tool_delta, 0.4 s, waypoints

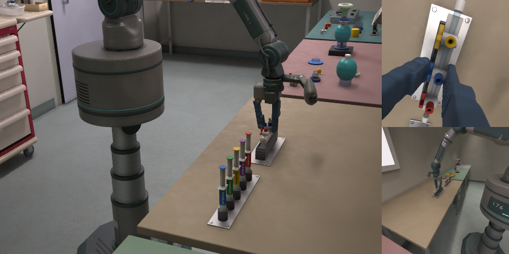R 253 640 1477, 2 100 -1, 92 -2 -39, 24. Base. Camera 720, -1 39 92, 100 3 0

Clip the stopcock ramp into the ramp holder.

R490498503499500500488 B500500500
